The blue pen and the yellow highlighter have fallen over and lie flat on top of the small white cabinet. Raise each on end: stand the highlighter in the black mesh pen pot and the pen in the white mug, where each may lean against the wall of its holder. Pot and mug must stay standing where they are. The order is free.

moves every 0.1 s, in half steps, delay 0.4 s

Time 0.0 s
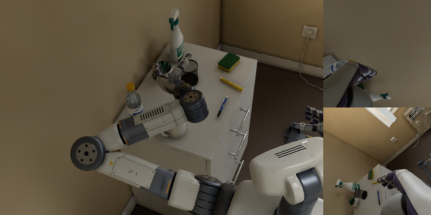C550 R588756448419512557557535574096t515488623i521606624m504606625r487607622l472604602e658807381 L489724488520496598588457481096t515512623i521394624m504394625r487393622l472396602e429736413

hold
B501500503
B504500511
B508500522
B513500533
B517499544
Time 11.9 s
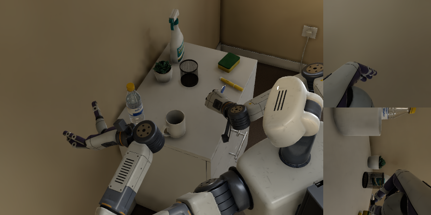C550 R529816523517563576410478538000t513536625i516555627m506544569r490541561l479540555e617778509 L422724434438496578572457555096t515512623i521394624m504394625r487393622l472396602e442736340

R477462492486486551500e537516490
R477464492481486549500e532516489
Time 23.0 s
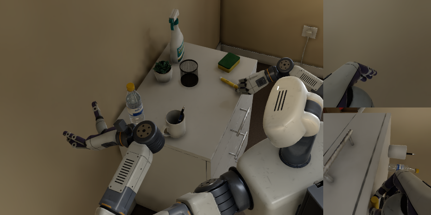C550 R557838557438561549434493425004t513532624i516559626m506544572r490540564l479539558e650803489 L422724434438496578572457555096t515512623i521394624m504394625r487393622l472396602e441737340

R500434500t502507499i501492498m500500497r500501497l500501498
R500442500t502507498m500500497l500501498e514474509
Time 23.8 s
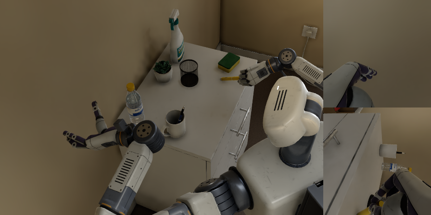C550 R557824557439561550433493426000t515538623i517551624m506544565r491541558l479541553e653797491 L422724434438496578572457555096t515512623i521394624m504394625r487393622l472396602e441736340

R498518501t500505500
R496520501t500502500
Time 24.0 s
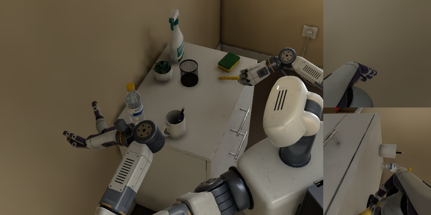C550 R557824557438562549434493426000t515538623i517551625m506544566r490541559l479540554e653797491 L422724434438496578572457555096t515512623i521394624m504394625r487393622l472396602e441736340

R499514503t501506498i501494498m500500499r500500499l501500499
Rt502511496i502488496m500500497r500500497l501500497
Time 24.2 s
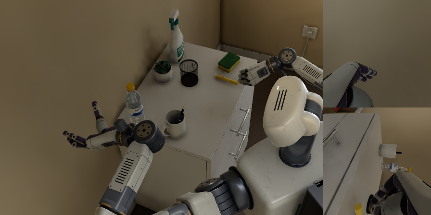C550 R557824557438561549434493426000t515538624i517551625m506544573r490540565l478539559e653797491 L422724434438496578572457555096t515512623i521394624m504394625r487393622l472396602e441736340

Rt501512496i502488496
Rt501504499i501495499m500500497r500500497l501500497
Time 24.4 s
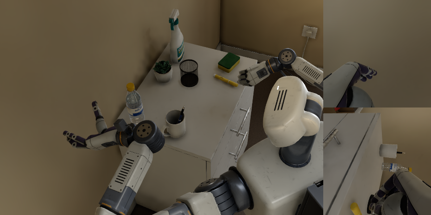C550 R557826557438561549434493425000t515539625i517552625m506544574r490540566l478539560e652798491 L422724434438496578572457555096t515512623i521394624m504394625r487393622l472396602e442736340

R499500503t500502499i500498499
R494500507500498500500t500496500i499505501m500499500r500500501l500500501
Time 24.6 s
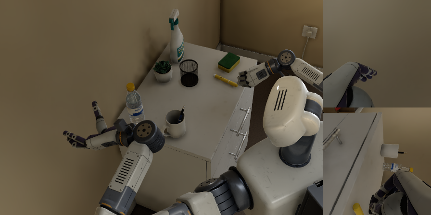C550 R557827557438561549434493426000t515540625i517552625m506544574r490540566l478539559e652798491 L422724434438496578572457555096t515512623i521394624m504394625r487393622l472396602e442736340

R490500513500496500500t500487500i498515501m500500503r500500502
R486502519500494500500t500484500i498519500m500500504r500501504
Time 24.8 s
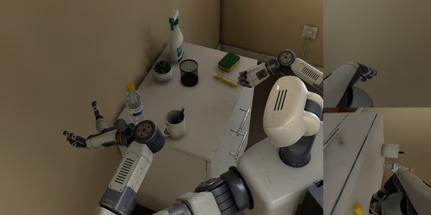C550 R557827557438561549434493426000t515541624i517551625m506544571r490540563l479539557e652798491 L422724434438496578572457555096t515512623i521394624m504394625r487393622l472396602e441736340

R485506521500494500500i499515499r500500502l500500502
R483512522500494500500r500500502
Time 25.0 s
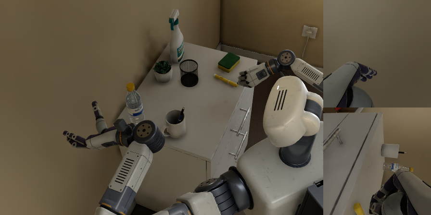C550 R557827557438561549434493426000t515540624i517551626m506544570r490540562l479539556e651798491 L422724434438496578572457555096t515512623i521394624m504394625r487393622l472396602e441736340

R486516519500494500500r500500501l500500502
R489520515
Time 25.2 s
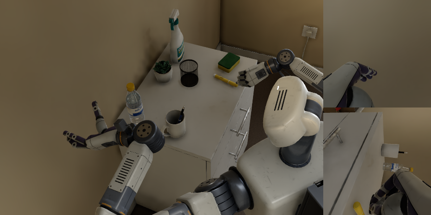C550 R556827558438561548435493425000t514536624i516556626m506543571r490540563l479539557e649798492 L422724434438496578572457555096t515512623i521394624m504394625r487393622l472396602e441736340

R491522510500496500500
R495526504
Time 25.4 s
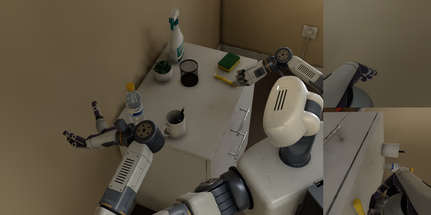C550 R554828561437561547436493423015t514526624i515568626m506544574r490540565l479539558e646798494 L422724434438496578572457555096t515512623i521394624m504394625r487393622l472396602e441736340

R498526501
R503524501
